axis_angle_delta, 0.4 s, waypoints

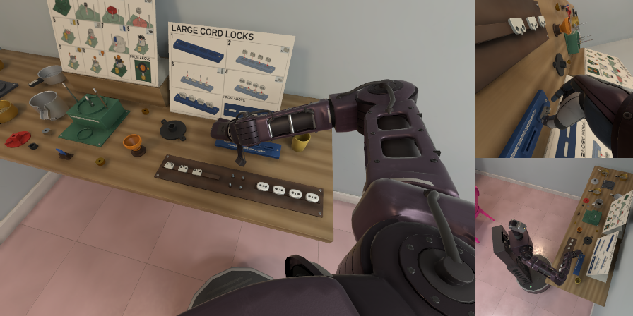R 544 -160 43, 42 -33 -84, 64 76 3, 20, tips 12 17 105, 12 62 106, 6 37 62, -8 34 55, -18 33 50. Base. Head -22 54. Camera 118 -30 550, 54 -22 -81, -38 -93 0

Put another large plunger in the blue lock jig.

position: -1.6 2.4 1.5; rotation: 0.61 0.79 0.06 20.9; gripper: 2.0; thumb: 0.0 0.0 0.0; index: 0.0 0.0 0.0; middle: 0.0 0.0 0.0; ring: 0.0 0.0 0.0; little: 0.0 0.0 0.0
